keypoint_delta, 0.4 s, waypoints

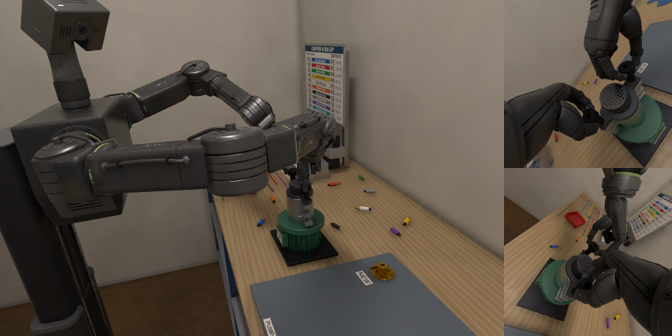R 105 381 802, 0 100 -3, -3 3 100, 19, tips 17 23 104, 20 55 105, 5 56 104, -8 33 49, -17 33 44. L 81 383 907, -2 100 -1, -100 -2 6, 20, tips 11 -25 104, 20 -57 105, 5 -58 104, -8 -33 49, -18 -34 44. Base. Camera 604, -3 37 93, 100 9 0

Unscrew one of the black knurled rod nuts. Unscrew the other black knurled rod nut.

R502499497509501526487498490t493516495i499494499m501493498r499501499l500501499 L500499499521500488487499514t505486496i498510498m499509498r500499499l500500500 B500500500
